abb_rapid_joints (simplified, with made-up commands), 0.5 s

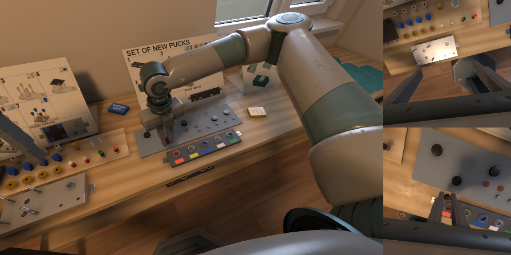R joints 96 23 -101 117 -89 79 -103, 493 -41 818, 1 0 -100, 29 -96 0, 17. L joints 111 62 -80 135 117 -103 76, 388 296 1014, 0 0 -100, 0 -100 0, 128. Torso joints 585. Camera 129 -22 1307, 62 -19 -76, -29 -96 0
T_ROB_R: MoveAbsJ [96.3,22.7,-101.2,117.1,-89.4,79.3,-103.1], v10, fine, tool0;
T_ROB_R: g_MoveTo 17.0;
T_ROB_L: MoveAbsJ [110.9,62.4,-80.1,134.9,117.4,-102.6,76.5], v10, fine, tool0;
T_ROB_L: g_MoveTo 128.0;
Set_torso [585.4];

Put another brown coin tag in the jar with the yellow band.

T_ROB_R: MoveAbsJ [95.7,33.9,-103.2,127.2,-92.4,79.4,-103.9], v200, fine, tool0;
T_ROB_R: g_MoveTo 12.1;
T_ROB_L: MoveAbsJ [110.9,62.5,-80.0,134.8,117.4,-102.7,76.3], v10, fine, tool0;
